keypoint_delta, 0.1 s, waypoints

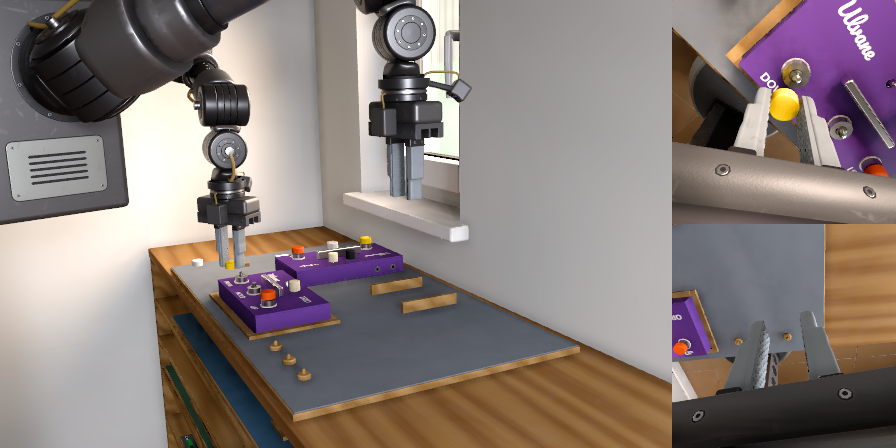R 91 156 959, 0 100 0, 51 0 -86, 28. L -207 327 1258, -1 100 0, 88 1 -48, 24. Base. Camera 420, -1 21 98, 100 4 0

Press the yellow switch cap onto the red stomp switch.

R500499501499501501498501500 L505504494481500510521501488 B500500499
